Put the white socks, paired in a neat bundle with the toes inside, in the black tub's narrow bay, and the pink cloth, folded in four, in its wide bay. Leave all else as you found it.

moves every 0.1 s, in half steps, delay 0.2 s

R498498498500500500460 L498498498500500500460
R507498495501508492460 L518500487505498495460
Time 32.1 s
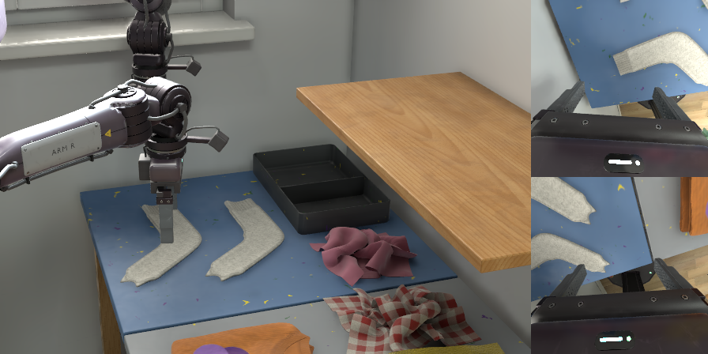C524 R462670577500600500504500400110e400618511 L446669664500600500504500400110e383568685

R523500489501522482460 L554500468510494488460
R530500484499532482500 L574502455508492487500
R532500481499532490500 L580502454501490492500
R534502483497532494460 L581504456497490496460
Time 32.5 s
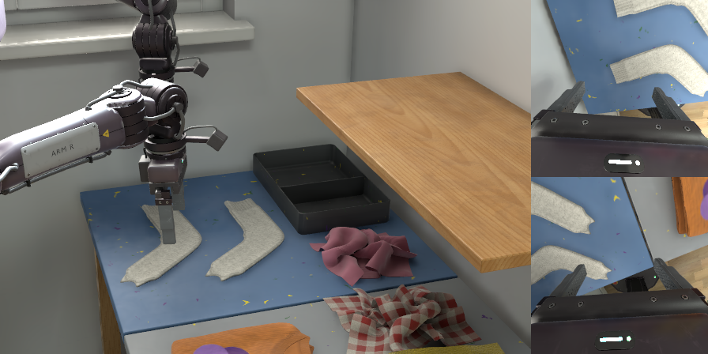C524 R466670576508600500492500400103e401619508 L454669659505600504507504400102e384574683

R532502485495534495460 L580504454498492498460e574540467
R531500488495532495471 L578504455498492498472e581518474
R530500486497532494500 L579502459498490498500e578520467
R530500484497532494500 L576502455498490500500e581518460
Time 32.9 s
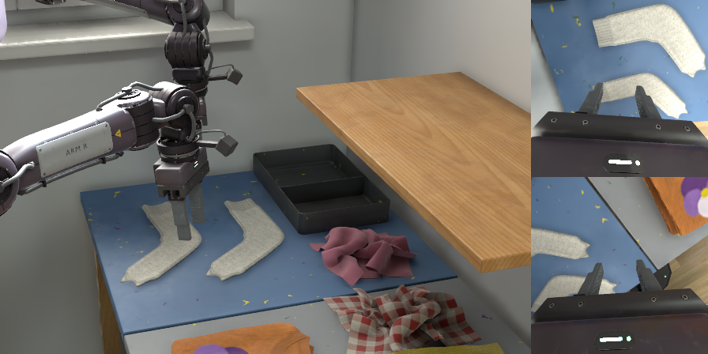C524 R474671572512599493465498406039e409617507 L475671648508600503515502401038e402588673

R530500484495532493500 L576502455498490500500e585510456
R530500484495532491500 L581502456497490505500
R530500484499532490500 L579504457497492508500
R523500489501522494500 L556500466497494508500
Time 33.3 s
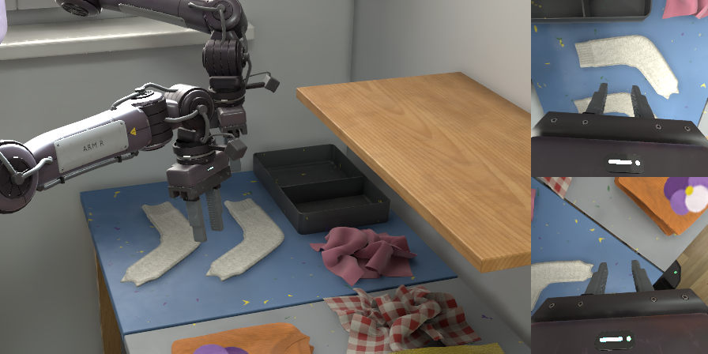C524 R481671569515598487445497417038e413616507 L490672640507600502522501402038e415591666

R509498495501510496500 L522498483
hold
hold
hold
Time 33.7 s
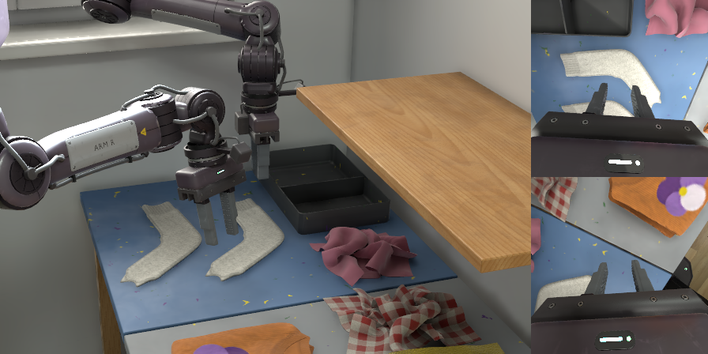C524 R485672568517597485434500425038e416615508 L500672634501600500525500403038e429591655

L498498498
hold
R499500494 L497496496
L495496497
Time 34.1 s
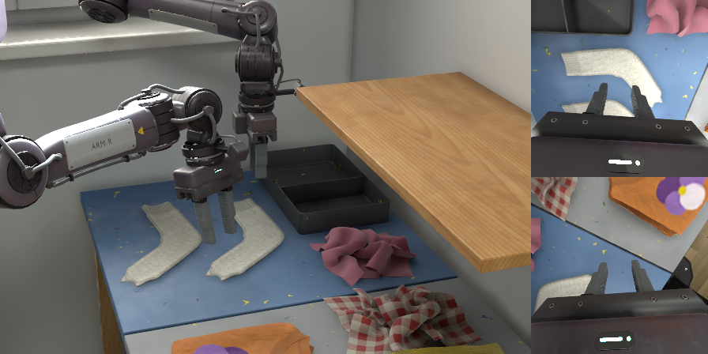C524 R485672568517597485434500425038e416615508 L500672634502600500525500403038e429591655

hold
hold
hold
hold
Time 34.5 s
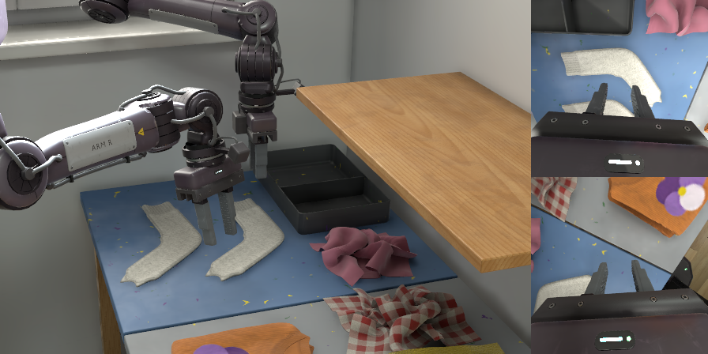C524 R485672567517597485434500425038e416615507 L500672634502600500525500403038e429591655

L499498496e502510486
Le497522476
Le494526473
Le494524473
Le496524472
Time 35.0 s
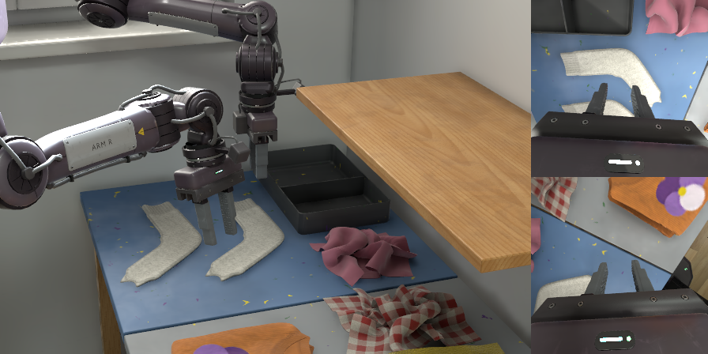C524 R485672567517597485434500425038e416615507 L500672634502600500525500403038e428593653

Le496522472
Le498518474
hold
hold
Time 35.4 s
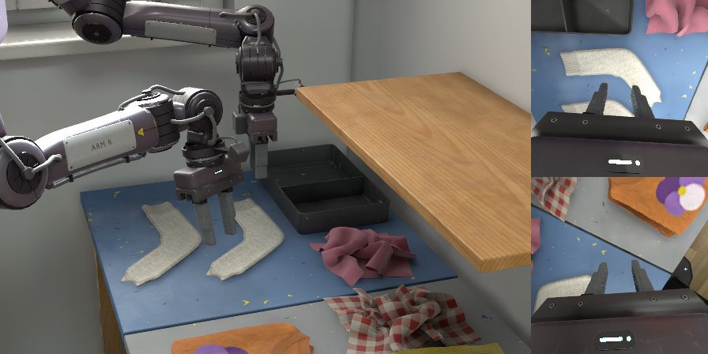C524 R485672567517597485434500425038e416615507 L500672634502600500525500403038e425600646

hold
L500496498
L507496495501502496500
L517498490501504492500e500506488
L526498486503504490500e499512482
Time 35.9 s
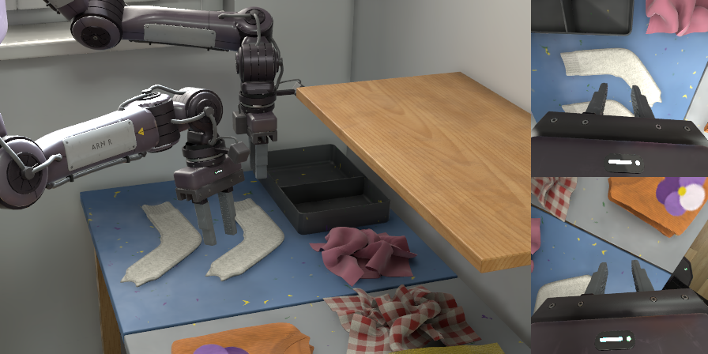C524 R485672567517597485434500425038e416615508 L500672634502600500525500403038e425600646

L536496483504506487500e499512480
L542492484506506485500e497514476
L544490486506506483500e492518473
L541490490508504485500e488520471
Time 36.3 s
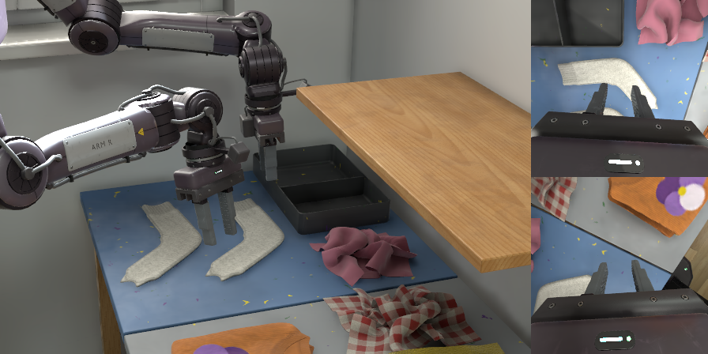C524 R485672567517597485434500425038e416615507 L506672631509600502522500402038e424603643

L534488497508502487500e488520469
L523488503509500491500e485520468
L511488509510498497500e485520466
L498492512506498501500e485518464
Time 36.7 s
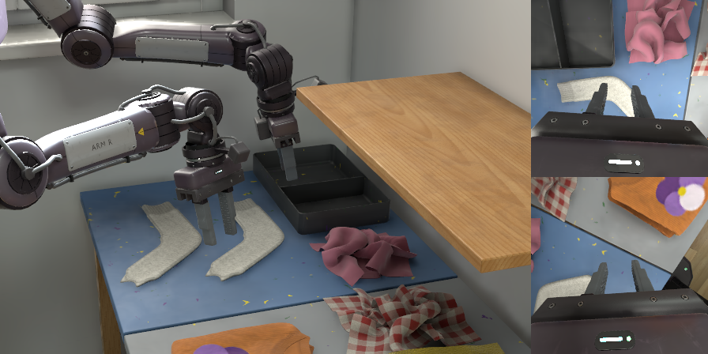C524 R485672567517597485434500425038e416615507 L516670630520598506519502402038e421607636

L484496512503496506500e483516464
L471500512501496510500e483514466
L461504510498496512500e483514468
L456506506494496513500e486512470
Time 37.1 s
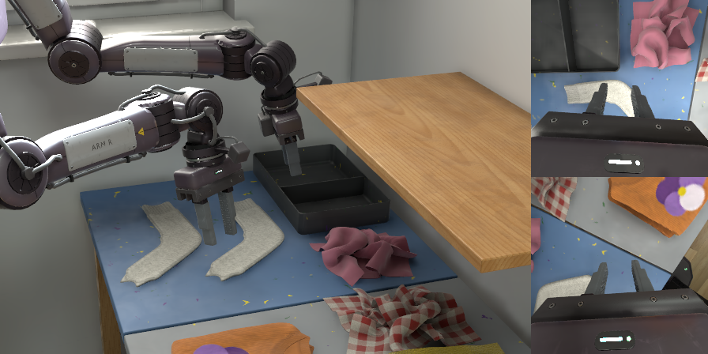C524 R485672567517597485434500425038e416615508 L516669633518598510521507402038e417612628

L456508502492496513500e488508473
L456508500491496511500e489506479
L461506497491496509500e492504483
L469504496493498507500e496502486
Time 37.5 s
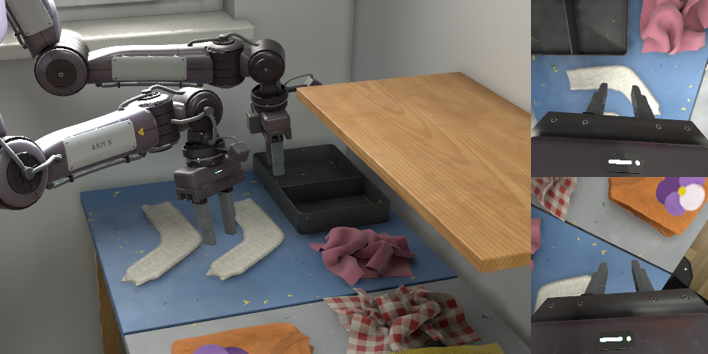C524 R485672567517597485434500425038e416615508 L506671634507600505524503403038e411615620

L477502495495500505500
L487500496
L495500497500500502500
hold
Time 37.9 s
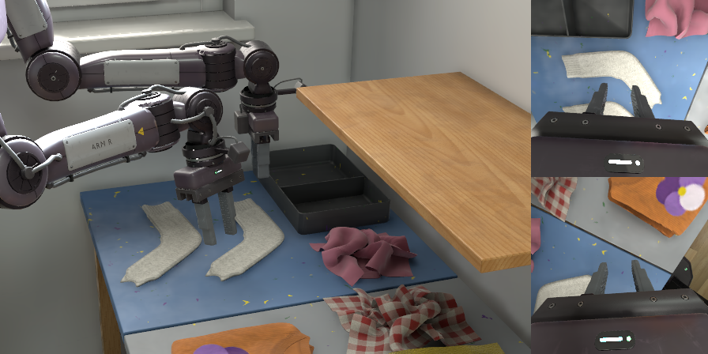C524 R485672567517597485434500425038e416615508 L500672634502600500525500403038e409616618

hold
hold
B500502503
B502512512
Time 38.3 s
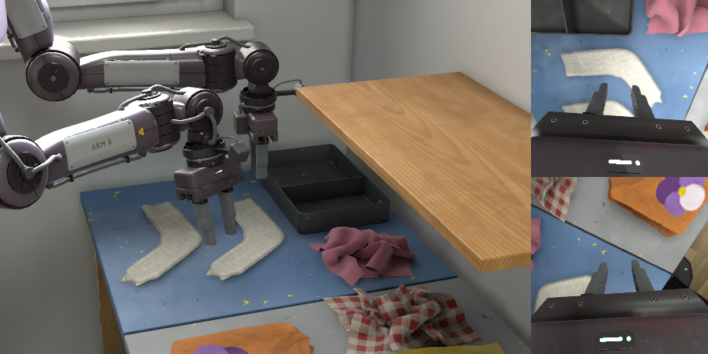C524 R485672567517597485434500425038e416615508 L500672634501600500525500403038e410616618

B504525525
B505535535
B504536536
B503530529
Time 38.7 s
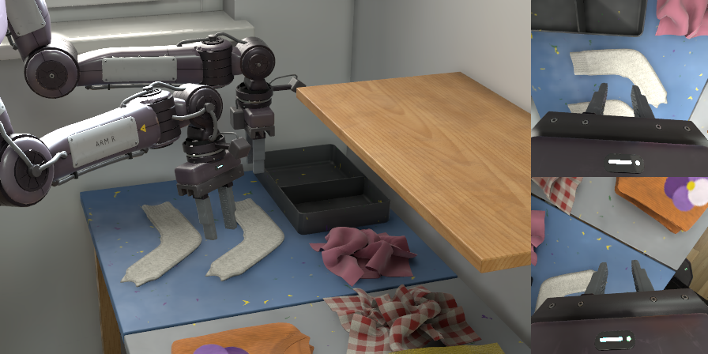C524 R485671575518598487437501423038e419615515 L498671642501600501528501404038e408616625

R495498495500500500500 B502516515
R497498480
hold
R502498486
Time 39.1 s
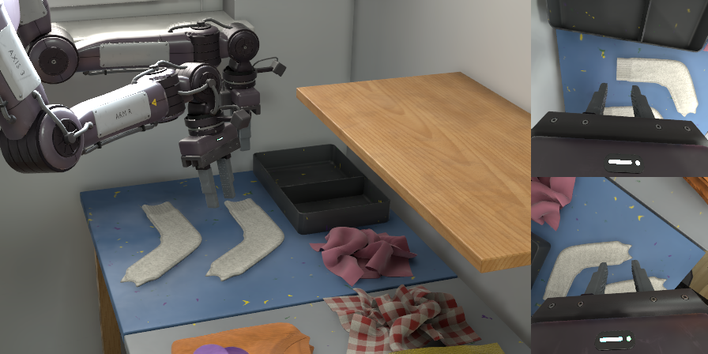C524 R483672602519597486444499417038e423615532 L490673671501600499537499407038e403616640

hold
hold
hold
hold
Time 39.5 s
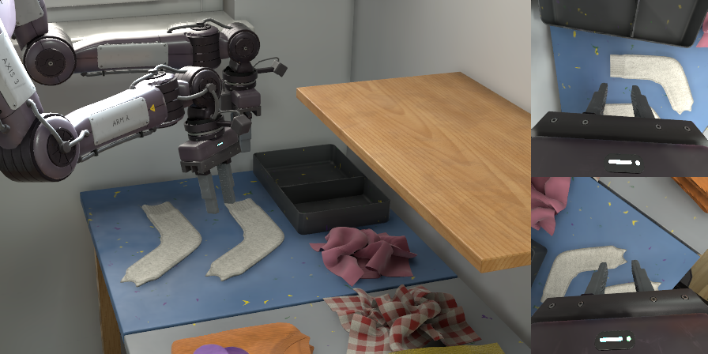C524 R484672596519597488443500418038e423615531 L491672665501600501536501407038e403616639

hold
hold
R499498496
R498504500 L498504500
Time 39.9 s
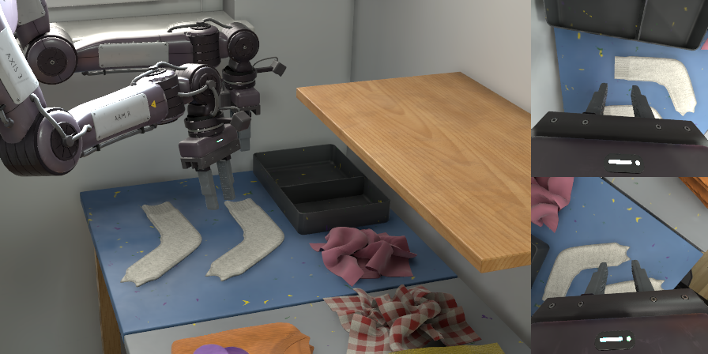C524 R484672599519597487444500417038e423615531 L491672667501600500536500407038e403616640

R498518502e501516504 L498518502e506516501
R498534500e501534504 L498534500e504534501
R498544498e501542504 L498544498e504542501
R498546498e499542504 L498546498e504540501
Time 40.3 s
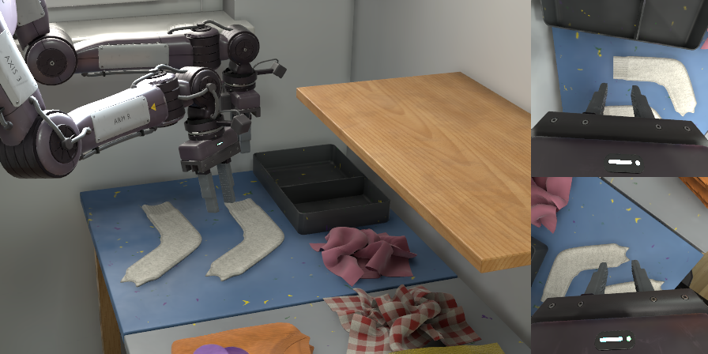C524 R484675599519597487443500417038e423618531 L491675667501600500536500407038e403620640

R497542496e501540504 L499542496e504538501
R497538496e501538504 L497538496e504538501
R500538498e501538504 L498536498e504538501
R500538498e501538504 L498536498e506538501
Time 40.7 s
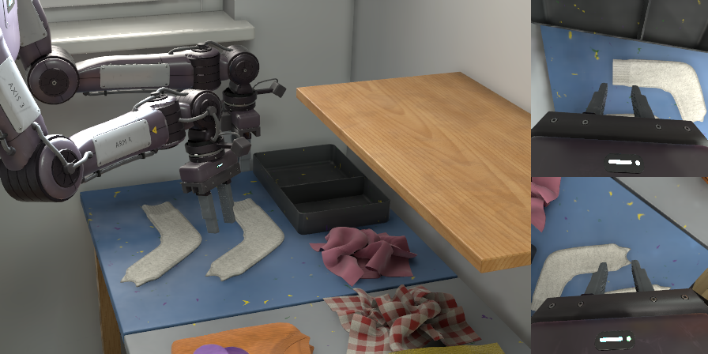C524 R484685599519597487444500417038e423628532 L491686667501600500536500407038e403629640

R500530498e502538502 L498532498e506538501
R498518498e504532501 L500518498e504532501
hold
hold
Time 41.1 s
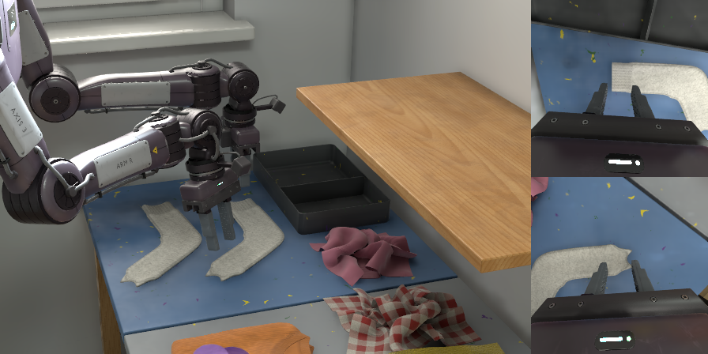C524 R484692599519597487444500417038e423634531 L491693667501600500536500407038e403635639

hold
hold
hold
R498536500500498500500 L496534499501498496500
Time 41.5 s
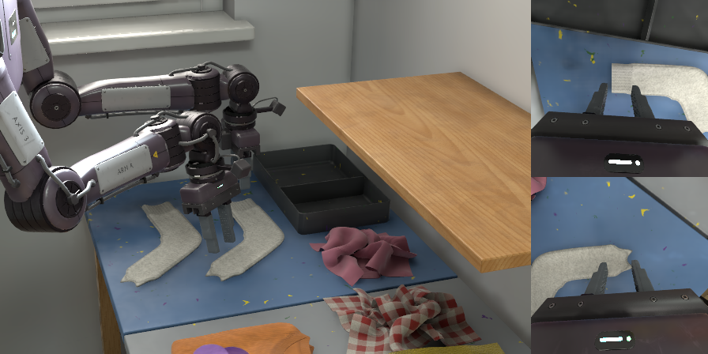C524 R484693599519597487444500417038e423636531 L491694667501600500536500407038e403637640

R498568502 L492566499503498494500
R498566500 L492566499503498495500
R498544500502500500487 L498544498502500498488
R500522502 L501522494
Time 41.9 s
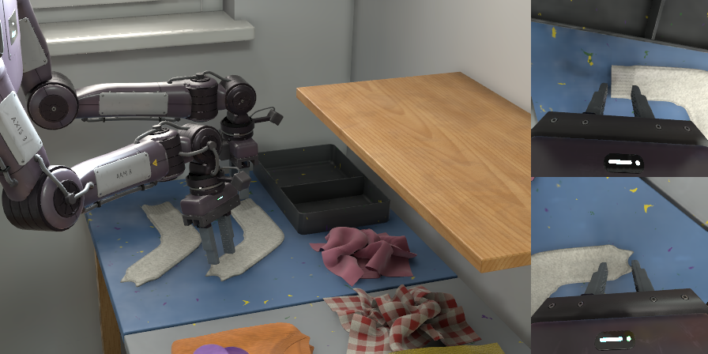C524 R484701599519597487444500417038e422636534 L490701667504600501537500407038e402638639

R503506504500500500490 L502506488500500498475
R505506505 L502506486
R507506507 L502506488500500502468
R505506505500500500490 L501506492
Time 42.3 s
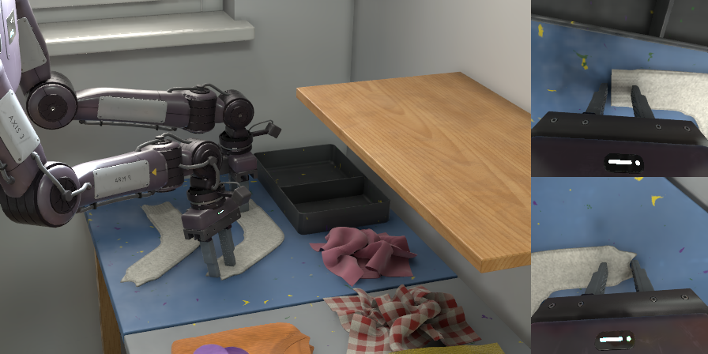C524 R484706600519597488444500417037e421636536 L490707666505600502537500407033e402638639

R505506505500500500490 L499506494
R502506502498498500490 L499506494
R500506498498500500490
R497506496498500500491
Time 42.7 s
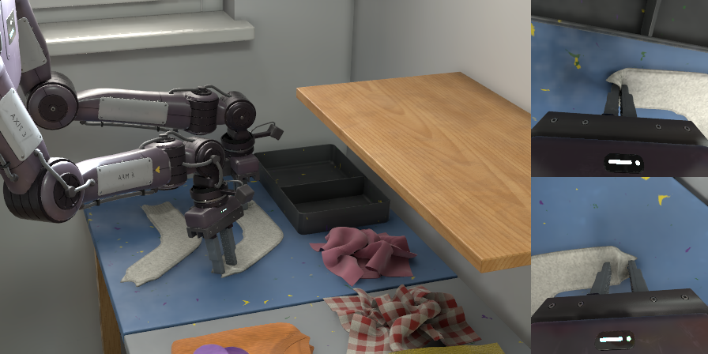C524 R485706602519597488444501417021e422635538 L491707664505600502537500407003e403638638

R497502496500500500491 L497500496
R499472496500500500491 L497472496
R500440498 L499438496
R500420500500500500495 L497420496
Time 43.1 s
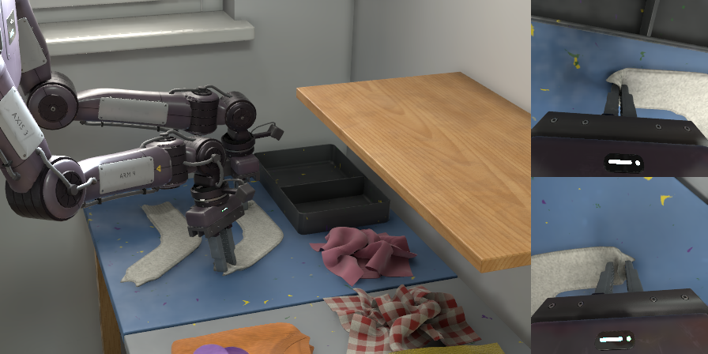C524 R486706602519597488444501417018e422635539 L491706664505600502537500407003e403638638

R498422498 L495424495
R498452498500500500493 L497452496
hold
hold
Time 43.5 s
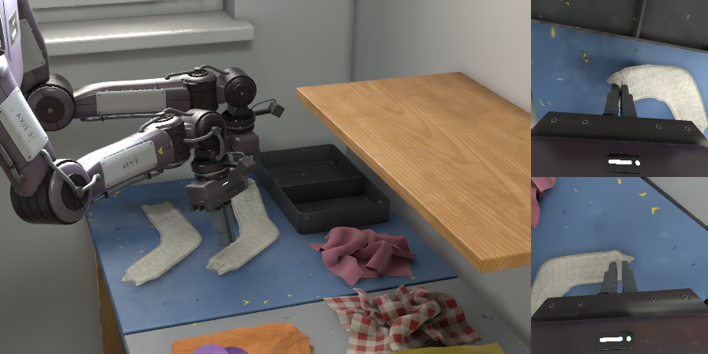C524 R486691602519597488445501417008e425635535 L491692663505600502537500407003e401638638

hold
R498498498500500500500
hold
hold
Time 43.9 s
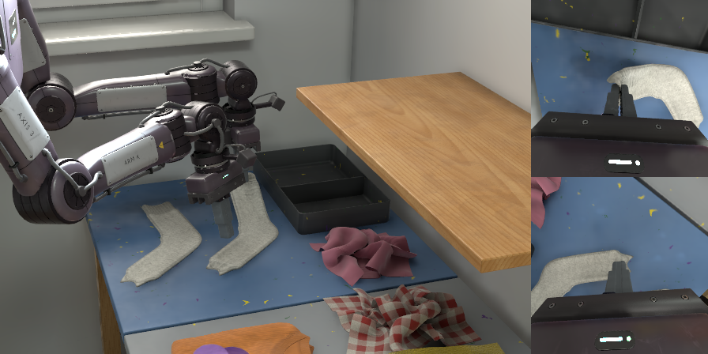C524 R486690603519597488445500417000e425635535 L492690664504600502537500407003e401638639

hold
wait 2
R498498498
L498498500
R498498500
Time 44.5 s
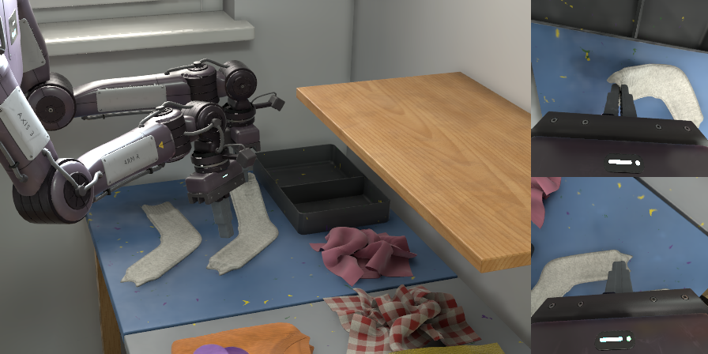C524 R486690603519597488445500417000e425635535 L491690663504600502537500407003e401638639

hold
R498498498
hold
R496506499500498500538
R488518502502494500500
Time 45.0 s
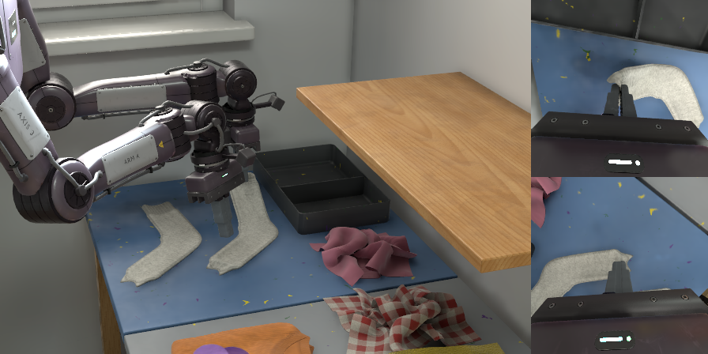C524 R486689603519597488445500417000e425635535 L491690664505600502537500407003e401638639

R484528504504492497500
R482530504504492497500
R486528504502494498500
R492528501
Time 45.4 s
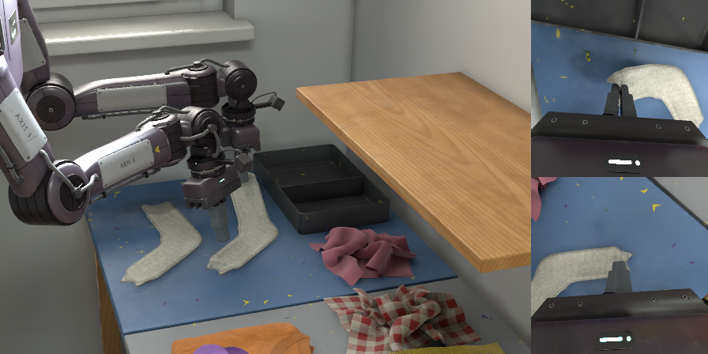C524 R484693604520597490448502415000e423636535 L492690664504600502537500407003e401638639

R498526500
R500524498
R500528498e499500504
R497538496e499500506
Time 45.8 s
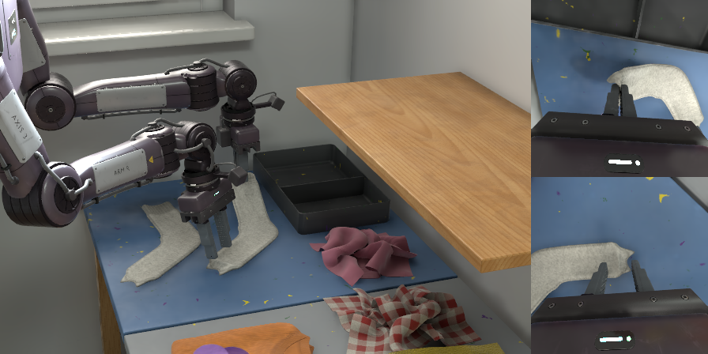C524 R482700605521597491450502414038e421636536 L491690664504600502537500407003e401638639

R500532500502500500487
R503512506
R502506502
Re508496503
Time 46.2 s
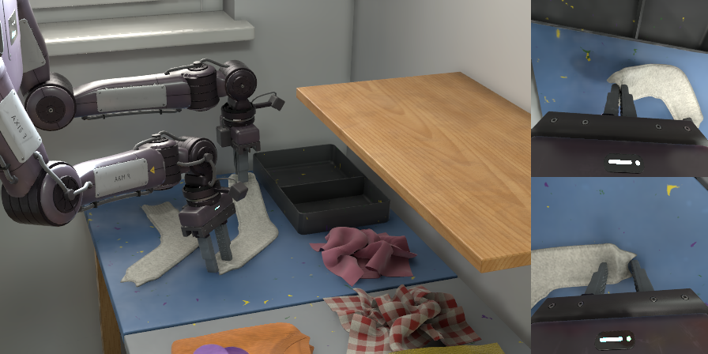C524 R483706605521597491450503414038e421636537 L491690664505600502537500407003e401638639

R497508494
R499508496498500500490e510498501
R500508500498500500490e511498505
R500508498498500502497e509496507
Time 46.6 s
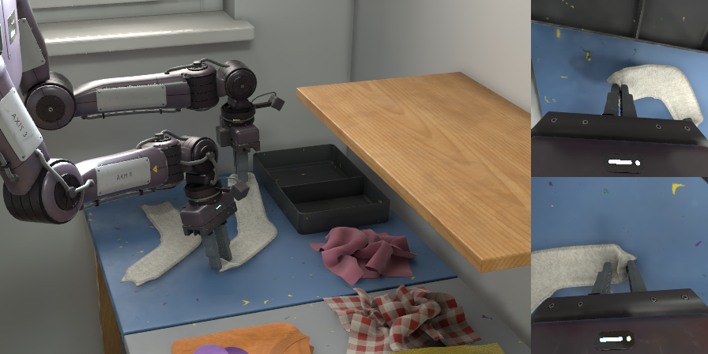C524 R483706606521597492450504414025e422636537 L491690664504600502537500407003e401638639

R500508498e509496505
R499508496498500500500e510496501
R500508498498500500494e510496503
R502508500498500500494
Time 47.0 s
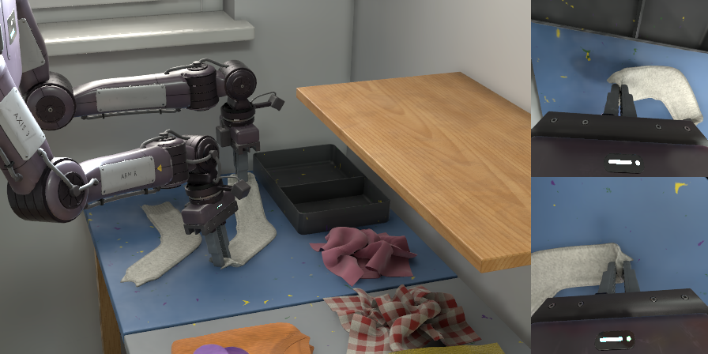C524 R483706607521597492450503414012e423635537 L491690664505600502537500407003e401638639

R502508500
hold
hold
R499508496500500500500
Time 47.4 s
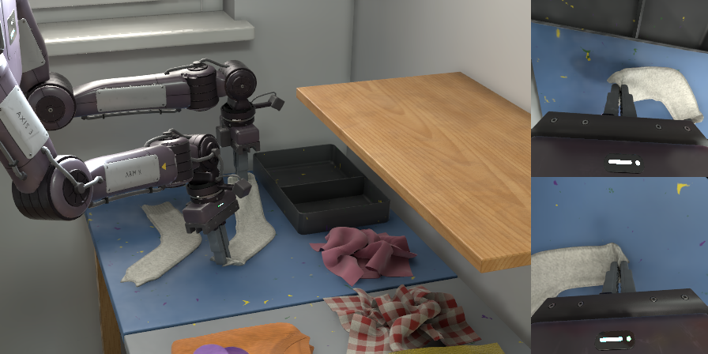C524 R484706608521597491450503413004e425634538 L491690664505600502537500407003e401638639

R499496496
R499464496
R500432498
R498418500
R498432498
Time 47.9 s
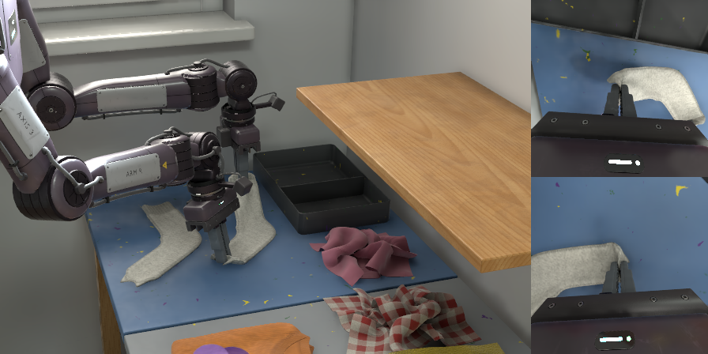C524 R484703608521597491450503413004e425635537 L492690664504600502537500407003e401638639

R500464498
R500490498
hold
hold
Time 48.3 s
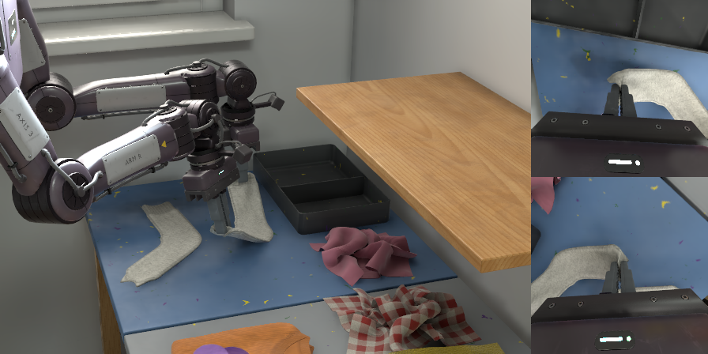C524 R484690608521597491450503413004e425635535 L491690664505600502537500407003e401638639

hold
hold
R472498486511498490500 L465496493504498485500
R444496476520496483500 L434494489506498471500
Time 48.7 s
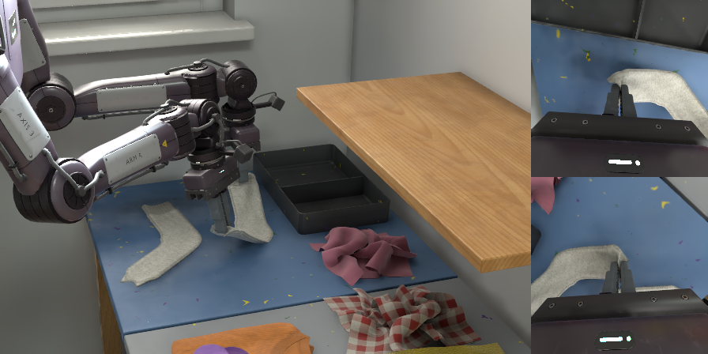C524 R484690608521597491450503413004e425635536 L491690664505600502537500407003e401638639

R427494470522496483500 L417492485507498467500
R429494472522496485500 L419490485508496473500
R434498475515498492500 L424494489504496483500
R438500478508498499500 L428500492499496496500
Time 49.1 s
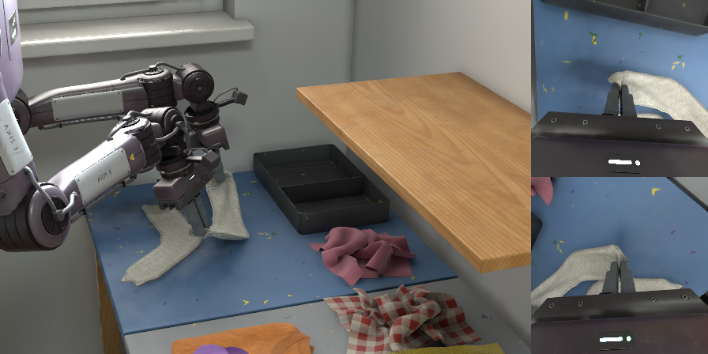C524 R472689604532595505453520414004e420638521 L477689662524597506539496408003e382641632

R438504478503498504500 L428504492499496504500
R436512479499500506500 L428510492497498506500
R443530484490500512500 L434528493495498511500
R452546491478502517500 L445546494496496515500
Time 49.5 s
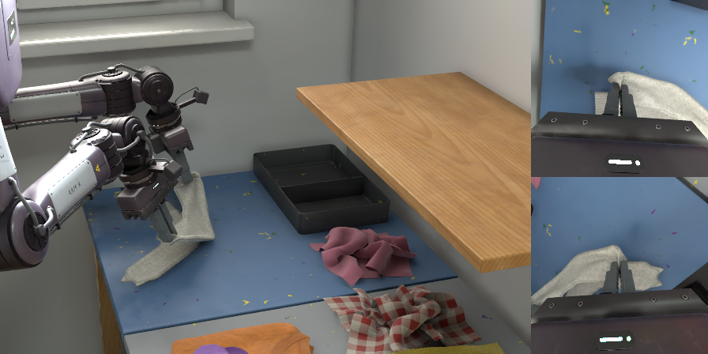C524 R458689599532594510455525414004e416638507 L461689660526596507541496409003e364639624

R461556497475502522500 L455560498493496519500
R472554502478500519500 L466564501487498522515
R488514514501490508500 L482540501490498516500
R504468528526478498500 L490510503497500506535
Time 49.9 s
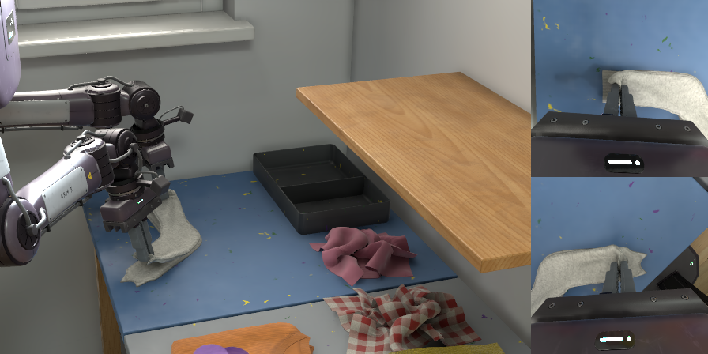C524 R449700597519598496452506413004e412639512 L450700660514599503543496410003e359637621

R514456538531474494500 L489496510500500500500
R515468548525474494500 L488492512
R518490556514474500500 L493496509
R520512558501474506500
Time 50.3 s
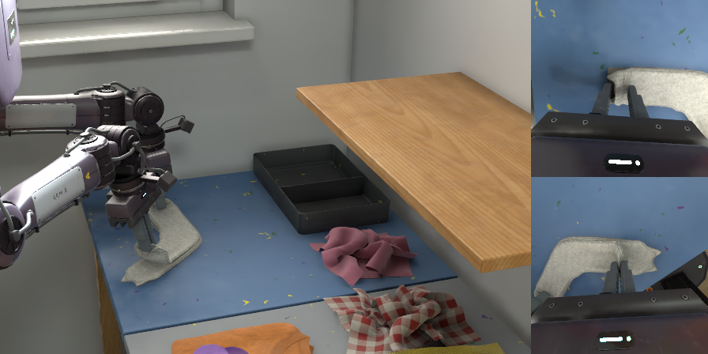C524 R451695606520597516469522408004e404641514 L447703662510600500544495410038e363638619

R517530552491476509500
R514540542489478510512
R505526523493486505500 L498498498
R499506510498496500520
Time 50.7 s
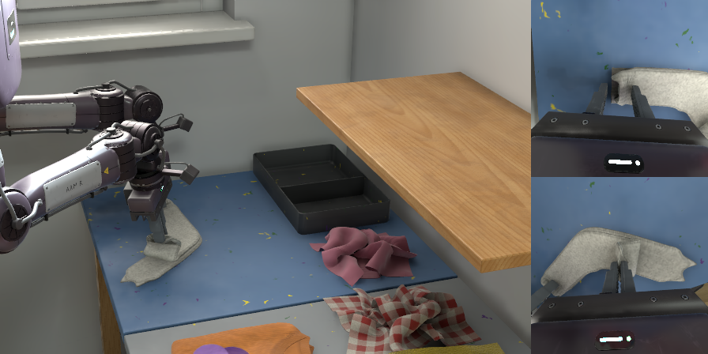C524 R455701618510598515485517403004e406640530 L447703663510600500544495410038e363638619

R499498508
R500496514
R503494522500500500500
R503488522502502500514
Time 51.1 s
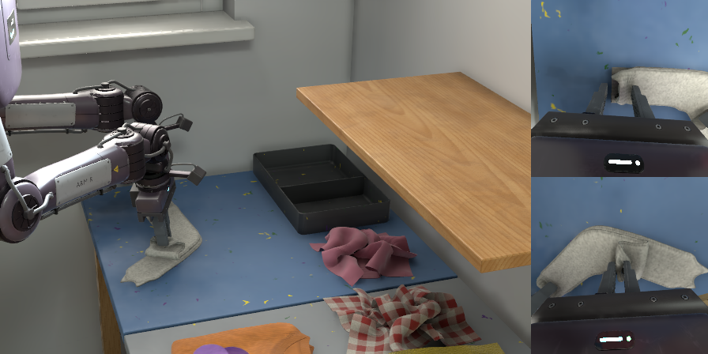C524 R455702620510598515487516402019e407640532 L447703662510600500544495410038e363638619

R495470495507510495500
R484454460511520490500
R477464435511524490500
R473482425505524493500
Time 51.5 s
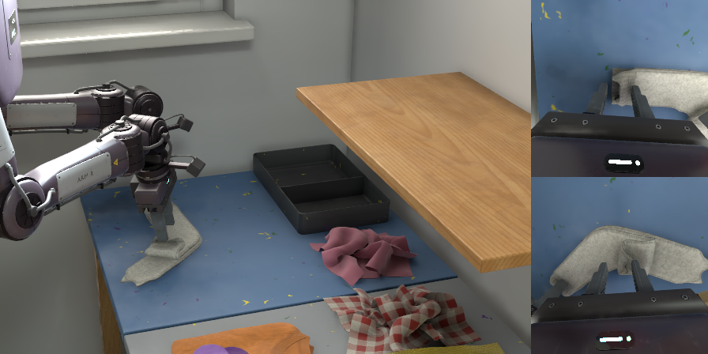C524 R455697622513598517482519404038e408640533 L447703663510600499544495410038e363638619

R475498423492524499500
R478508426480526503500
R478512426470528504500
R478510430464526505500
